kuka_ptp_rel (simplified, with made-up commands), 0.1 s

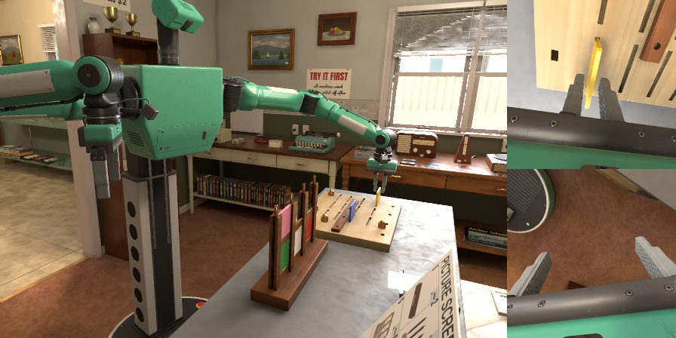R joints 103 81 -93 123 -83 97 -12, 436 -410 321, 0 0 -100, 82 -58 0, 110. L joints 74 73 -94 73 92 -70 -75, 552 649 93, 0 -1 -100, -96 -28 0, 20. Torso joints 723. Base. Camera 1106 -704 527, -66 71 -25, 73 68 1

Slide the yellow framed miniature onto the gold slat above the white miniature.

; hold
